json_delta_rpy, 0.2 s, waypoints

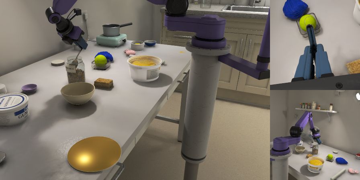R 412 -364 164, -54 -46 -71, -65 76 0, 10. Camera 573 744 462, -32 -84 -43, -94 35 0

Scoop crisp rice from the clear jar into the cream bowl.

{"arm": {"position": {"x": -10.5, "y": -8.3, "z": 4.7}, "rotation": {"roll": 3.9, "pitch": -4.3, "yaw": -0.4}, "grip": 0.00}}
